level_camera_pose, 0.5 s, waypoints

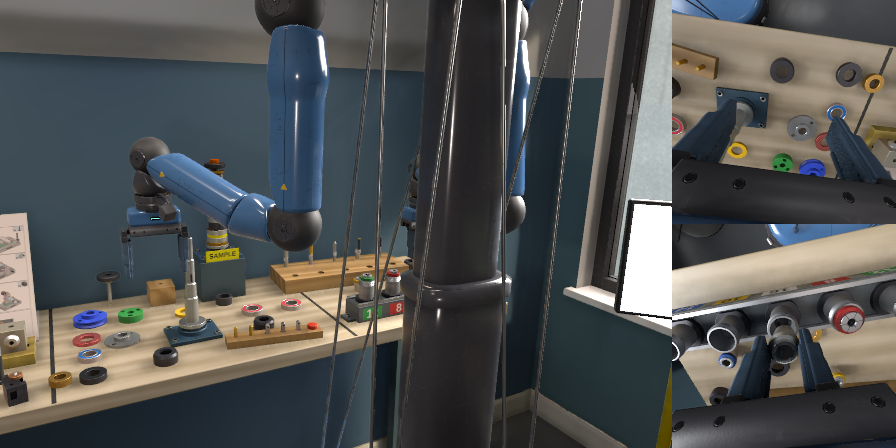R 226 400 1342, 0 100 0, -88 0 -47, 31. L -355 345 1020, 0 100 0, -90 0 -43, 94. Base. Camera 548, 0 24 97, 100 -2 0
R557600586500600500412500453031 L411586505500600500410500457094 B500500500

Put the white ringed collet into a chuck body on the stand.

R557602586500600500412500452000
